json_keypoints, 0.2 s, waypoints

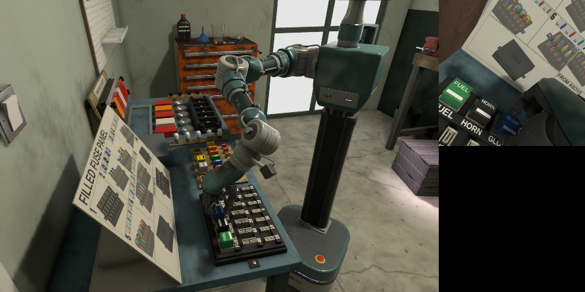R 697 -84 55, 2 0 -100, 76 -65 2, 11, tips 15 29 124, 15 65 125, 6 45 62, -10 42 56, -22 42 51. Camera 1115 226 556, -70 -51 -51, -59 81 0
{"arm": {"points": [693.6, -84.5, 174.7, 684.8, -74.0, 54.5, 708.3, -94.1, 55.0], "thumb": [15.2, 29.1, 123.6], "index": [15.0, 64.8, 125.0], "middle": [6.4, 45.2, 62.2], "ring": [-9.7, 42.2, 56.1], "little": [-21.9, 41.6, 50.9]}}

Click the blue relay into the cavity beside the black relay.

{"arm": {"points": [693.9, -84.8, 171.0, 687.7, -78.0, 51.0, 702.9, -91.0, 51.1], "thumb": [17.2, 48.3, 117.7], "index": [18.8, 43.5, 118.1], "middle": [6.3, 44.4, 62.8], "ring": [-9.8, 42.4, 56.0], "little": [-21.6, 41.7, 50.8]}}
